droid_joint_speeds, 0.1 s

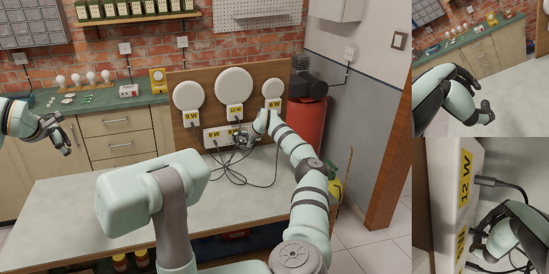R joints 98 59 -64 47 -91 77 -69, 782 -284 73, 64 73 -24, -7 -26 -96, 2, tips 13 27 91, 15 45 93, 5 38 53. L joints 128 91 -66 105 -111 100 -144, 527 241 279, 8 -37 -93, -98 -21 0, 13, tips 14 -22 90, 14 -57 91, 5 -36 62. Torso joints 121. Base. Camera -199 -10 677, 86 -14 -50, -20 -98 -6

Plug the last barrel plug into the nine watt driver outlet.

[0.00, 0.00, 0.00, 0.00, 0.00, 0.00, 0.00, 0.95, 0.000, 0.000, 0.000, -0.001, 0.011, 0.001, 0.000, 0.000, 0.000, 0.00, 0.00, 0.00, 0.00, 0.00, 0.00, 0.00, 0.84, 0.000, 0.000, 0.000, 0.000, 0.000, 0.000, 0.000, 0.000, 0.000, 0.000, 0.000, 0.000, 0.00]
